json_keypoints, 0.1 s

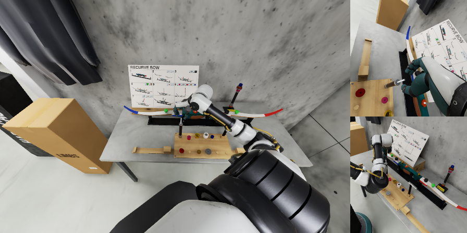R 439 -358 234, -1 0 -100, 93 36 -1, 36, tips 15 21 124, 24 72 125, 7 73 125, -10 40 66, -21 39 59. Base. Head -34 47. Camera 57 -51 756, 56 -38 -73, -57 -82 0
{"arm": {"points": [440.3, -357.5, 354.4, 413.1, -367.5, 234.6, 465.4, -347.5, 234.2], "thumb": [14.9, 21.3, 124.4], "index": [23.7, 71.9, 125.1], "middle": [6.8, 72.6, 125.0], "ring": [-9.8, 40.3, 65.8], "little": [-21.5, 38.9, 59.5]}, "base": [0.0, 0.0, 0.000], "head": [-0.601, 0.820]}

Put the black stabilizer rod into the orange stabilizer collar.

{"arm": {"points": [439.2, -357.1, 336.2, 413.0, -367.7, 216.3, 464.9, -347.3, 216.1], "thumb": [14.9, 21.2, 124.1], "index": [23.7, 72.5, 124.8], "middle": [6.8, 72.8, 125.0], "ring": [-9.9, 40.2, 65.5], "little": [-20.9, 38.8, 58.9]}, "base": [-0.1, 0.0, 0.000]}
